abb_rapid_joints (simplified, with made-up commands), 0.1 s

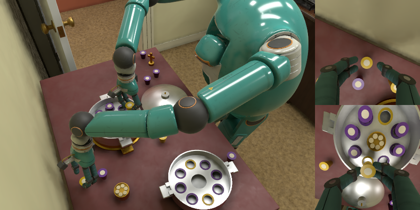R joints 102 16 -91 69 100 -74 123, 462 82 906, 0 0 -100, 62 -78 0, 24, tips 0 -21 145, 12 20 146, -12 19 147. L joints 83 45 -84 49 -97 68 -28, 649 330 868, 21 16 -96, 61 -79 0, 43, tips 0 31 146, 12 -30 147, -12 -29 147. Torso joints 487. Base. Camera 469 762 1680, -11 -65 -75, -99 17 0
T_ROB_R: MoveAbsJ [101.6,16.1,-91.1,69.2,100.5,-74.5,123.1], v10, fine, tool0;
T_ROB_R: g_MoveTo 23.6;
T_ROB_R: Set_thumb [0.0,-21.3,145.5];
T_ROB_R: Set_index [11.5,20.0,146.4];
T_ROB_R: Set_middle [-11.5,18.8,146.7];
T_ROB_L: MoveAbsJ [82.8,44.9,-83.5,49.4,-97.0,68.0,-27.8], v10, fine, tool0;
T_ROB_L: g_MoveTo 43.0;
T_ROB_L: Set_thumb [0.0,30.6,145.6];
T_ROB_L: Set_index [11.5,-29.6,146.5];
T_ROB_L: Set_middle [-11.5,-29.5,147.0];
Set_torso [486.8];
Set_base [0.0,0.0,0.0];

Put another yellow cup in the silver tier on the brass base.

T_ROB_R: MoveAbsJ [101.5,16.0,-91.2,69.0,100.4,-74.4,123.0], v10, fine, tool0;
T_ROB_R: g_MoveTo 8.7;
T_ROB_R: Set_thumb [0.0,-17.5,144.5];
T_ROB_R: Set_index [11.5,17.2,145.7];
T_ROB_R: Set_middle [-11.5,15.1,145.7];
T_ROB_L: MoveAbsJ [82.5,44.6,-83.6,49.1,-97.2,67.7,-27.7], v40, fine, tool0;
T_ROB_L: g_MoveTo 43.3;
T_ROB_L: Set_thumb [0.0,31.0,145.6];
T_ROB_L: Set_index [11.5,-29.7,146.5];
T_ROB_L: Set_middle [-11.5,-29.6,146.9];
